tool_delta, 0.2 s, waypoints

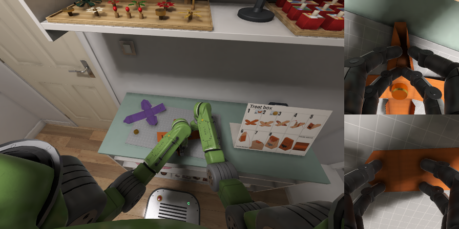R 155 758 398, 0 100 0, -99 0 -12, 50, tips 19 -33 147, 18 33 147, -18 33 146, -18 -33 147. L 38 746 299, -1 100 7, -99 0 -12, 6, tips 18 15 144, 18 -7 143, -18 -5 149, -18 6 149. Base. Camera 1579, 0 81 59, 100 0 0

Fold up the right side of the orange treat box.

R502500504500501500502i500502500m500500500r500497501 L500500501500499500497t500497499i500500500m500518491r500481490 B500500500
